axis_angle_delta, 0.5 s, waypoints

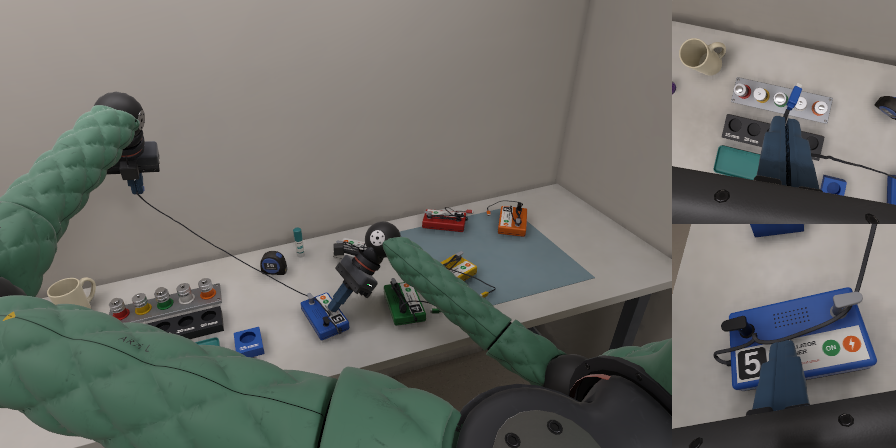R 793 243 43, -12 69 -71, 98 18 1, 0. L 943 625 390, 41 15 -90, 2 -99 -16, 1. Camera -66 406 845, 82 -18 -54, -26 -96 -8

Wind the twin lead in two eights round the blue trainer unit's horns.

right position: -0.1 0.0 -0.9; rotation: -0.89 0.45 0.12 0.8; gripper: 0.0
left position: -4.4 3.2 3.7; rotation: 0.01 1.00 -0.09 1.0; gripper: 0.0
